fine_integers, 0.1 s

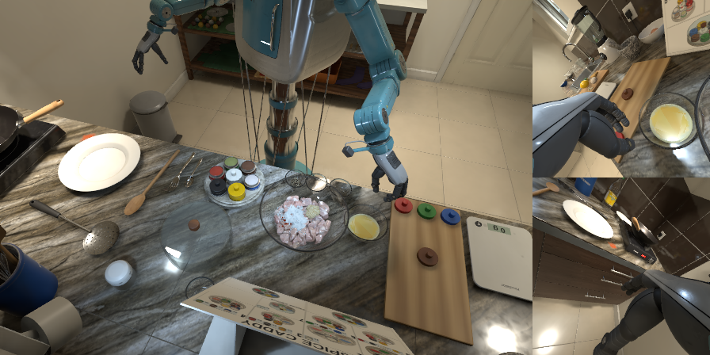R 382 -405 103, 0 0 -100, 100 0 0, 96, tips 15 -12 123, 21 106 124, 4 106 125. L 161 616 107, 0 0 -100, 16 -99 1, 21, tips 15 -29 125, 24 -65 125, 6 -65 126. Base. Camera 724 812 796, -38 -50 -78, -79 62 -1
38226,-40501,10288,22216,22210,-5,9600,1503,-1201,12308,2122,10562,12425,404,10632,12533,16085,61628,10674,31267,2479,37,2131,1478,-2857,12463,2430,-6469,12502,618,-6506,12560,0,0,0

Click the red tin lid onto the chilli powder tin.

38216,-40502,10281,22214,22207,-17,9600,1500,-1198,12309,2123,10560,12426,403,10630,12534,11201,64403,9774,31071,4662,-68,2137,1479,-2867,12463,2428,-6475,12500,616,-6513,12557,0,-1,0
